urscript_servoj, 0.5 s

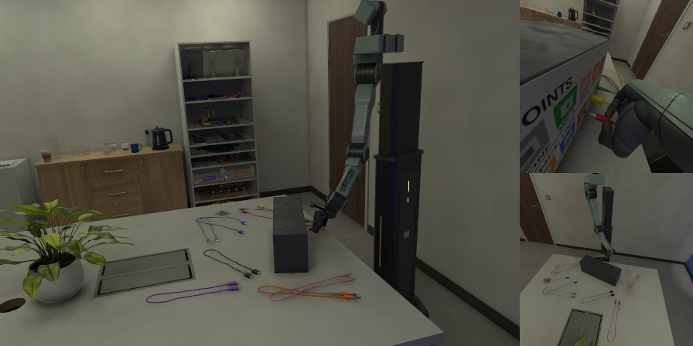R joints -113 18 52 -33 -102 164, 63 410 786, 29 22 -93, 74 -67 6, 0, tips 22 44 128, 24 70 130, 8 54 76, -13 51 67. Torso joints 798. Base. Camera -1240 1668 1574, 78 -57 -26, -60 -80 -5
servoj([-1.9764, 0.3066, 0.9158, -0.5696, -1.7747, 2.8707])
rq_move(255)
set_thumb([0.022, 0.044, 0.128])
set_index([0.024, 0.070, 0.130])
set_middle([0.008, 0.054, 0.076])
set_ring([-0.013, 0.051, 0.067])
set_torso([0.798])
set_base([0.000, 0.000, 0.0000])

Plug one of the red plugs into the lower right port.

servoj([-1.9671, 0.3157, 0.9041, -0.5749, -1.7642, 2.8653])
rq_move(254)
set_thumb([0.025, 0.056, 0.123])
set_index([0.026, 0.058, 0.124])
set_middle([0.008, 0.053, 0.077])
set_ring([-0.013, 0.051, 0.068])
set_base([0.000, 0.000, -0.0005])
